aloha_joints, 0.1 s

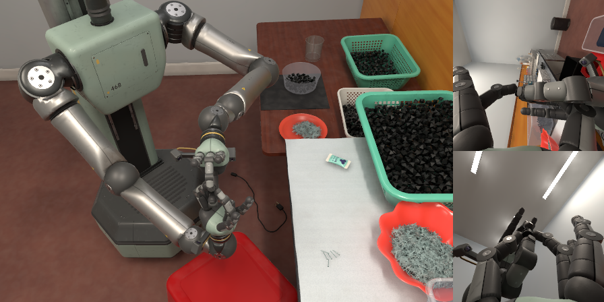R joints 44 -5 -4 44 -31 92 151, 679 -130 201, 2 -3 100, 99 14 -2, 14, tips 0 -18 145, 23 78 145, 0 13 147, -23 78 145. L joints 68 23 -69 102 -5 -34 70, 687 -143 204, 73 -68 -2, -1 1 -100, 33, tips 0 26 129, 23 -99 132, 0 -25 131, -23 -103 129. Torso joints 449. Camera 1073 -409 813, -54 44 -72, 68 73 -6
[1.193, 0.394, -1.208, 1.773, -0.092, -0.585, 1.218, 0.26, 0.000, 0.026, 0.129, 0.023, -0.099, 0.132, 0.000, -0.025, 0.131, -0.023, -0.103, 0.129, 0.765, -0.092, -0.068, 0.760, -0.538, 1.604, 2.634, 0.11, 0.000, -0.018, 0.145, 0.023, 0.078, 0.145, 0.000, 0.013, 0.147, -0.023, 0.078, 0.145, 0.449]

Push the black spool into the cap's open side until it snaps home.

[1.193, 0.400, -1.206, 1.779, -0.095, -0.585, 1.219, 0.27, 0.000, 0.027, 0.129, 0.023, -0.103, 0.129, 0.000, -0.024, 0.131, -0.023, -0.102, 0.129, 0.765, -0.092, -0.067, 0.760, -0.538, 1.604, 2.634, 0.00, 0.000, -0.012, 0.142, 0.023, 0.078, 0.145, 0.000, 0.003, 0.143, -0.023, 0.078, 0.145, 0.449]
